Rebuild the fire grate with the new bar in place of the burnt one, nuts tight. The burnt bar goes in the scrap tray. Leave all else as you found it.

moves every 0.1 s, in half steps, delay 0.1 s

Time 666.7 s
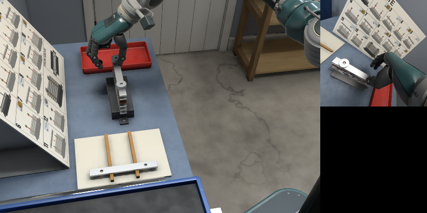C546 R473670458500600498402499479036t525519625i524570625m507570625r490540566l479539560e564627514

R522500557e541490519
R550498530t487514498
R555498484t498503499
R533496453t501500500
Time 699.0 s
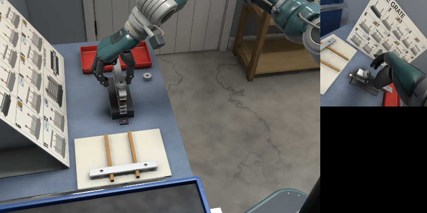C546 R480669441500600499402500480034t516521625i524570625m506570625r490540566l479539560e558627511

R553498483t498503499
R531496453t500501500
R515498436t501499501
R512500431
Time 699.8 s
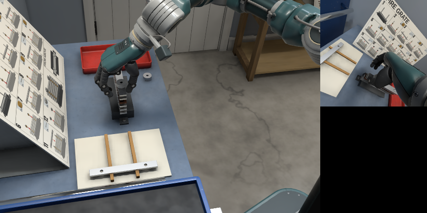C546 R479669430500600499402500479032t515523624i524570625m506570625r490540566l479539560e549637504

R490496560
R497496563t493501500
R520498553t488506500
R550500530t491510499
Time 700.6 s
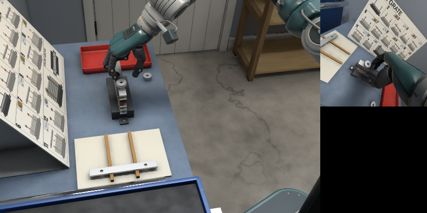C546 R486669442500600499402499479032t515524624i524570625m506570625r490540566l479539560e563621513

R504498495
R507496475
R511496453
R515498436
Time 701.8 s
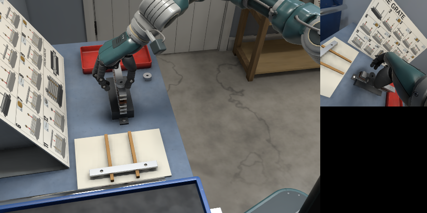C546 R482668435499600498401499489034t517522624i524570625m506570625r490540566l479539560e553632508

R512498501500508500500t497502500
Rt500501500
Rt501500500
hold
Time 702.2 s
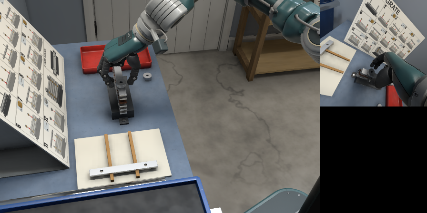C546 R483668436499600498400499493032t515524624i524570625m506571625r490540566l479539560e553631508

Rt501505500i500495500m500495500
R502500497t500504500
Rt500504500
Rt500504500i500495500m500495500
R503498500i500495500m500495500
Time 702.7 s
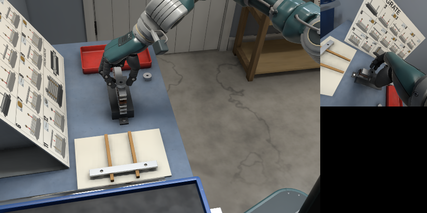C546 R483668435499600498400499493023t515527624i524565625m506566625r490540566l479539560e553632508

Rt500499500i500495500
Ri500499500m500495500
Rt501505499i499498499m500499499
Rt501513497i499496498m500497498r500501498l500501498
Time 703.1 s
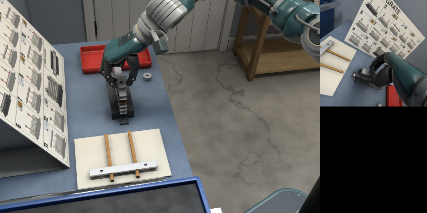C546 R483668435499600498400499493020t515526624i524562626m506561626r490540566l479539560e553632508

Rt502518495i499493498m500496497r500500497l501500497
Rt501516496m499494498
Rr500500497l501500497
Ri498492498r500500497
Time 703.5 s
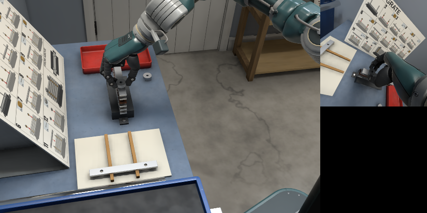C546 R483668435499600498400499493017t515530624i524562625m506562625r490540563l479539557e553632508

Rm500493497l500500498
Rt501515495i498492497r500500497l500500498
Rl500500498
Rt501516495r500501497l500501498
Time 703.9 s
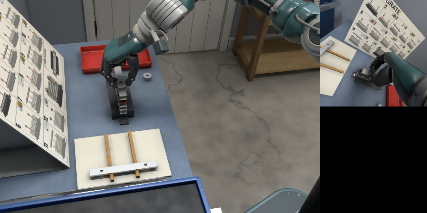C546 R483668435499600498400499493017t515530624i523562625m506561625r490540559l479539553e553632508

Rl500501498
hold
R503496500r499501499l500501499
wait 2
R503498500r500501499l500501499
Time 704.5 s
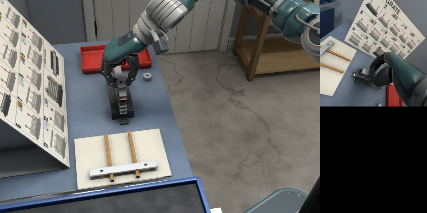C546 R483668435499600498400499493017t515530624i523562625m506561625r490542556l478542551e553632508

hold
R503498500500496500500
R503498500500476500500
R503496500500452500500
R503494500499438502500
R501494498499436502500e522478511
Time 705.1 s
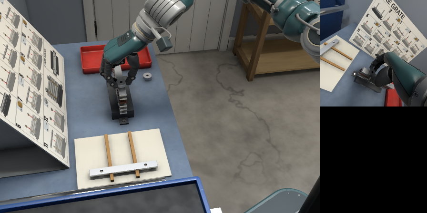C546 R483668435500600499404500470017t515530624i523562625m506561625r490542556l478542551e557626510

R501494498499438502500
R501490498499442502500
R503478500499462502500
R507470498499488502500
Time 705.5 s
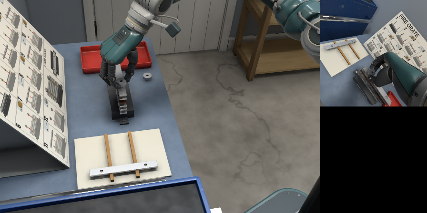C546 R483666435500600498425499434017t515530624i523562625m506561625r490542556l478542551e558626511

R528470496500512500500
R555476494500530500500
R574486491500546500500e542462517
R584500488501558498500
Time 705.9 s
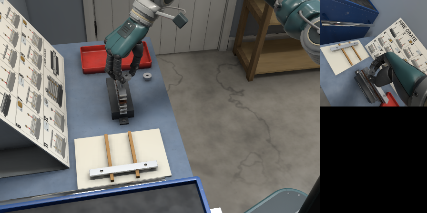C546 R490661435499600498418498443017t515530624i523562625m506561625r490542556l478542551e564620513

R580528488500556497500
R568556489500546497500
R548582493501530498500
R525598497501514498500
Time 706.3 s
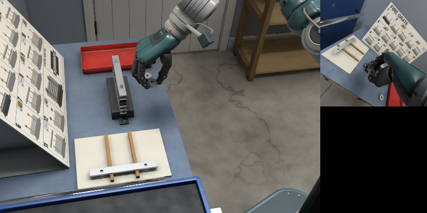C546 R506669433500600498403500476017t515530624i523562625m506561625r490542556l478542551e567616514

R511596498500504500500t500516495r500501500
R506582499
R504562498
R501544498
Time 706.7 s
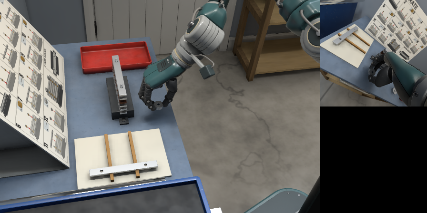C546 R508688433500600498402500479017t514530624i523562625m506562625r490543556l478542551e563619513

R501528498
R503514500
R503506500
R503504500t501512497i499494498m500495498
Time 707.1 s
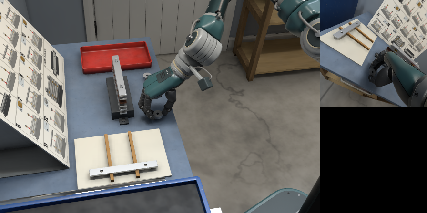C546 R507693432500600498402500479017t514530624i523562625m506562625r490543556l478542551e562620512

Rt500504499i500498499m500498499
Rt500499500i500501500m500501500
Rt500499500i500501500m500501500
Rt500498500i500502500m500502500
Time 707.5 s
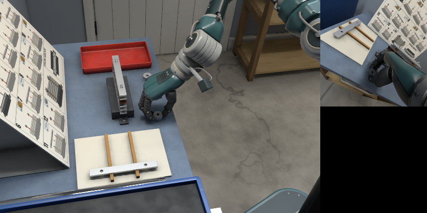C546 R507694432500600498402500479020t514528624i524563625m506563625r490543556l478542551e562620512

Rt500498500i500503500m500502500
Rt500494500i500506500m500507500r500499501l500499501
Rt501493500i500508500m500508500r500498504
Rt501495500m500507500l501498505
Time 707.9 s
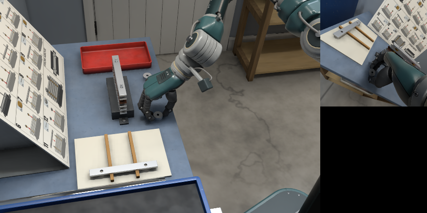C546 R507694432500600498402500479028t513525624i524567625m506568625r490542557l478541551e562620512

Ri500504500r500499507l501499503
Rt501499500r500499505l501499506
Rr500499504l500499504
Rr500500502l500499504
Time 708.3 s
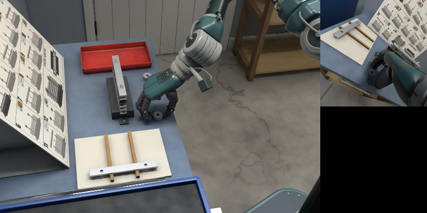C546 R507694432500600498402500479037t515521624i524573625m506573625r490540564l479540556e562620512

Rr500500502l500500502
hold
hold
R501480498
R501458498t500502500i500498500m500497500
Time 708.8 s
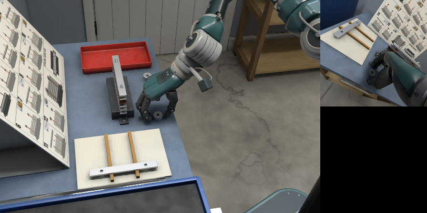C546 R508694432500600498402500479037t515521624i524573625m506573625r490540566l479539559e562620512

R503436500t500505500i500496500m500495500
R503422500
R495404504t500502500i500500501m500499500
R483396510t500507499i500497500m500497499r500500499l500500499
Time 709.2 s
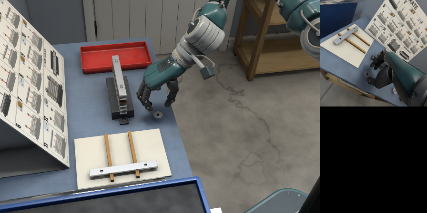C546 R507680433500600498402500479029t515525624i524569625m506568625r490540566l479539559e566616514

R460410523t500501500i500499500m500499500r499500500l501500500e512500507
R435436536t500507499i499496499m500496499r500500499l500500499e500508503
R414468550t500498501i500499500m500501501r500500501l500500501
R408492556
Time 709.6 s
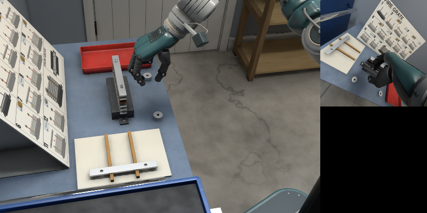C546 R497663439500600498402500479022t515529624i523567625m506566625r490540565l479539559e567617514

R421510548
R441520535502500501500t500498500i500501500m500501500
R468522519
R491518506
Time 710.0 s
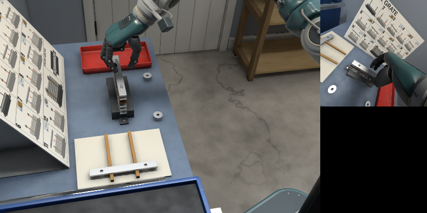C546 R481666448501600499402500479026t515526625i524567625m506568625r490540566l478539560e563620513

R503508500
hold
R503500500
hold
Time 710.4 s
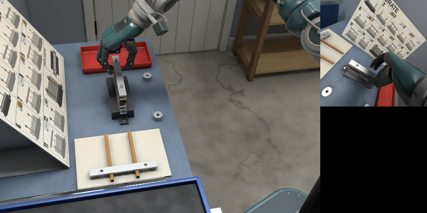C546 R481667448500600499402500479027t515526624i524568625m506568625r490540566l478539560e563619513

hold
hold
R504510498
R504520498
R503522500
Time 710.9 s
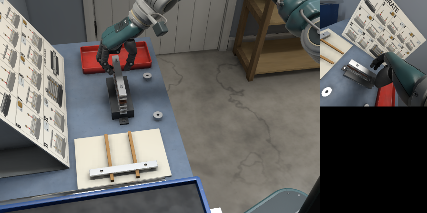C546 R481669448500600499402500479027t515526624i524568625m506568625r490540566l478539560e563619513

R501516498
hold
hold
R503498500
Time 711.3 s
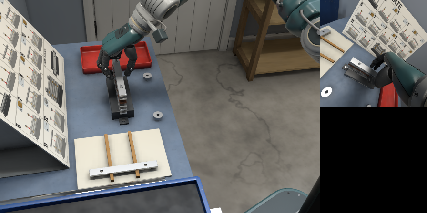C546 R481672448500600499402500479027t515526624i524568625m506568625r490540566l478539560e563619513

Rt500505500i500495500m500495500
hold
Rt500505500m500495500
Rt500504500i500495500m500495500
Rt500504500i500495500m500495500
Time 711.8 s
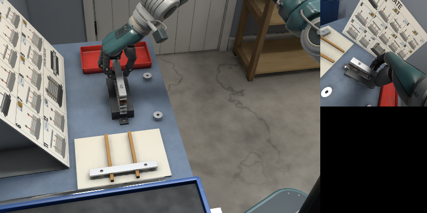C546 R481672448500600499402500479018t515531624i524563625m506563625r490540566l478539560e563619513

Rt500504500i500497500m500499500
Rt500504499m500498499r500500499
Rt501510496i499496498m500495497r500500497l501500498
Rt502516494i498492497m500491496
